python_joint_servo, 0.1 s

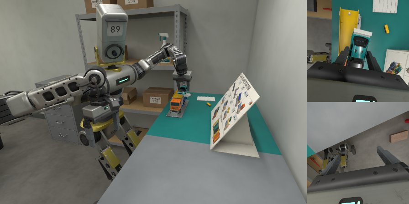R joints 144 85 -121 125 107 -107 41, 303 -353 969, 0 0 -100, 0 -100 0, 110. L joints 138 58 -127 123 -78 100 -32, 346 314 954, -2 34 -94, 100 5 0, 53. Torso joints 310. Base. Camera 727 -723 1294, -48 80 -37, 87 50 -4
right.servo_j([2.518, 1.491, -2.116, 2.179, 1.862, -1.859, 0.709])
right.gripper.move(0.110)
left.servo_j([2.403, 1.021, -2.219, 2.153, -1.363, 1.740, -0.555])
left.gripper.move(0.053)
torso.move(0.310)
base.move(0.000, 0.000, 0.000)

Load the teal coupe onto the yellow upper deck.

right.servo_j([2.518, 1.493, -2.116, 2.180, 1.861, -1.858, 0.709])
left.servo_j([2.403, 1.018, -2.218, 2.152, -1.361, 1.741, -0.554])
left.gripper.move(0.043)
base.move(0.000, 0.000, 0.081)
